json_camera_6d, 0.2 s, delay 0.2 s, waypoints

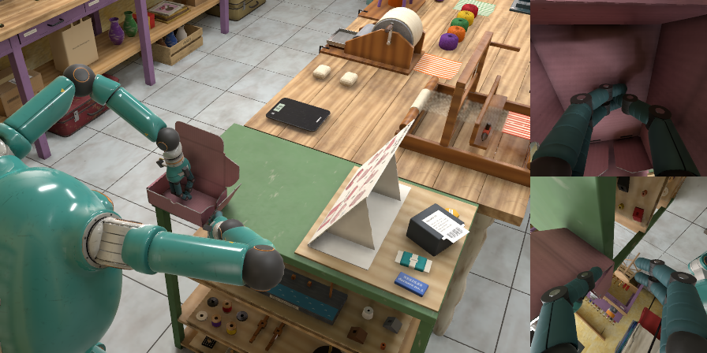R -169 166 1650, -35 8 93, -29 94 -19, 46, tips 0 -32 145, 12 31 147, -12 31 147. L -257 60 1797, 15 73 67, 57 -61 55, 0, tips 0 0 141, 12 3 143, -12 0 144. Base. Camera 2057, 2 -77 -63
{"right": {"position": [-0.169, 0.166, 1.650], "rotation": [0.891, 0.334, 0.307, -0.286, 0.939, -0.191], "gripper": 0.046, "thumb": [0.000, -0.032, 0.145], "index": [0.012, 0.031, 0.147], "middle": [-0.012, 0.031, 0.147]}, "left": {"position": [-0.257, 0.060, 1.797], "rotation": [-0.812, -0.296, 0.504, 0.565, -0.615, 0.550], "gripper": 0.000, "thumb": [0.000, 0.000, 0.141], "index": [0.012, 0.003, 0.143], "middle": [-0.012, 0.000, 0.144]}, "base": [0.000, 0.000, 0.000]}

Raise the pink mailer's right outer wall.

{"right": {"position": [-0.169, 0.131, 1.652], "rotation": [0.921, 0.076, 0.383, 0.006, 0.978, -0.207], "gripper": 0.051, "thumb": [0.000, -0.037, 0.146], "index": [0.012, 0.031, 0.146], "middle": [-0.012, 0.031, 0.147]}, "left": {"position": [-0.261, 0.072, 1.803], "rotation": [-0.815, -0.297, 0.498, 0.565, -0.600, 0.567], "gripper": 0.000, "thumb": [0.000, -0.021, 0.127], "index": [0.012, 0.017, 0.134], "middle": [-0.012, 0.016, 0.134]}, "base": [0.001, 0.000, 0.000]}
